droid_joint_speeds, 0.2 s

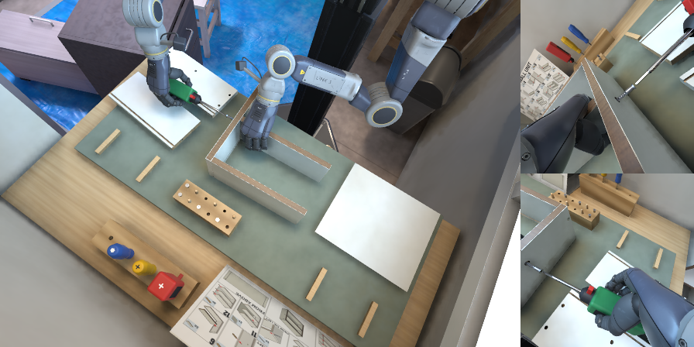R joints 74 67 -101 96 76 -64 28, 415 -245 109, -42 27 -87, 91 8 -42, 36, tips 15 18 124, 21 69 125, 4 69 126, -13 69 122, -28 68 109. L joints -1 19 -61 95 -19 -94 55, 400 -6 70, -2 16 -99, -100 1 2, 10, tips 8 -34 123, 21 -59 125, 5 -58 125, -13 -57 122, -28 -56 109. Torso joints 683. Base. Camera 751 179 840, -33 -14 -93, -55 83 7

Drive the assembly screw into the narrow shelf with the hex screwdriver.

[-0.01, 0.00, 0.00, 0.01, -0.01, 0.00, 0.02, 0.77, 0.000, 0.000, 0.000, 0.000, 0.000, 0.000, 0.000, 0.000, 0.000, 0.000, 0.000, 0.000, 0.000, 0.000, 0.000, 0.00, 0.00, 0.00, 0.00, 0.00, 0.00, 0.00, 1.00, 0.000, 0.000, 0.000, 0.000, 0.000, 0.000, 0.000, 0.000, 0.000, 0.000, 0.000, 0.000, 0.000, 0.000, 0.000, 0.000, 0.000, 0.000, 0.00]
